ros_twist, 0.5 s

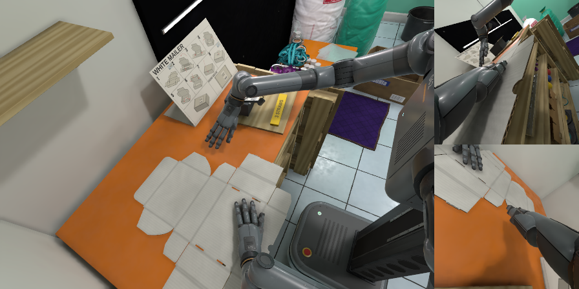R 623 -31 889, 7 -1 -100, 24 97 1, 28, tips 57 103 74, 33 143 96, 6 152 102, -22 145 97. L 392 280 815, 27 -27 -92, -48 80 -37, 28, tips 59 -103 74, 33 -143 96, 6 -153 102, -22 -144 97. Camera 290 452 1641, 38 -44 -81, -86 -48 -14

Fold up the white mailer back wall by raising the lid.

right_twist: {linear: {x: 0.035, y: 0.020, z: -0.049}, angular: {x: 0.01, y: -0.01, z: 0.02}}
right_gripper: {position: 0.028}
right_thumb: {thumb_x: 0.000, thumb_y: 0.000, thumb_z: 0.000}
right_index: {index_x: 0.000, index_y: 0.000, index_z: 0.000}
right_middle: {middle_x: 0.000, middle_y: 0.000, middle_z: 0.000}
right_ring: {ring_x: 0.000, ring_y: 0.000, ring_z: 0.000}
left_twist: {linear: {x: 0.027, y: -0.001, z: -0.018}, angular: {x: -0.01, y: -0.45, z: -0.02}}
left_gripper: {position: 0.014}
left_thumb: {thumb_x: -0.003, thumb_y: -0.003, thumb_z: 0.000}
left_index: {index_x: 0.000, index_y: 0.000, index_z: 0.000}
left_middle: {middle_x: 0.000, middle_y: -0.002, middle_z: -0.002}
left_ring: {ring_x: 0.000, ring_y: 0.000, ring_z: 0.000}
